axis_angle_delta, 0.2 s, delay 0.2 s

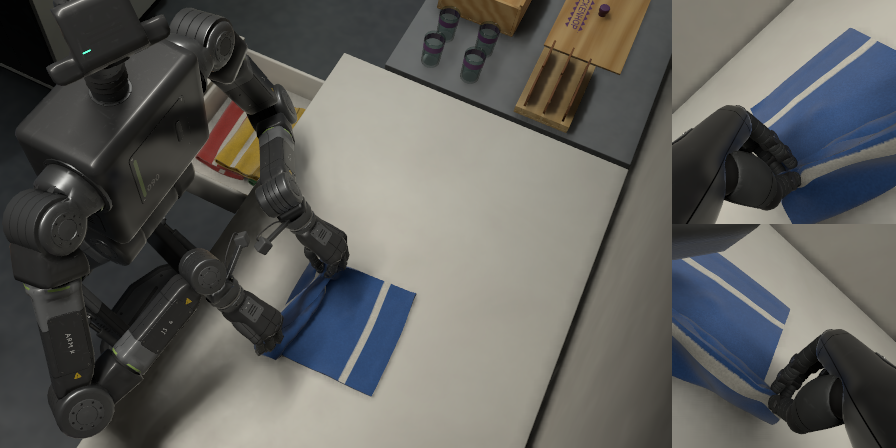R 320 -96 878, 5 0 -100, 100 1 5, 0, tips 16 38 124, 20 53 126, 6 52 125, -13 52 122, -29 55 110. L 352 93 855, 5 0 -100, -100 -2 -5, 2, tips 17 -36 124, 20 -55 126, 3 -53 126, -13 -53 122, -29 -54 110. Base. Camera 647 -560 2287, -20 46 -87, 89 46 4

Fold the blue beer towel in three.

right position: 0.0 0.0 0.0; gripper: 3.9; thumb: -0.1 -1.9 0.0; index: 0.1 2.1 -0.1; middle: -0.3 2.1 0.0; ring: 0.0 2.1 0.0; little: 0.1 2.1 0.0
left position: 0.0 0.0 0.0; gripper: 3.9; thumb: -0.2 1.8 0.0; index: 0.1 -1.9 -0.1; middle: 0.2 -2.1 -0.1; ring: 0.0 -2.0 -0.1; little: 0.1 -2.1 -0.1
base: 0.0 0.0 0.0
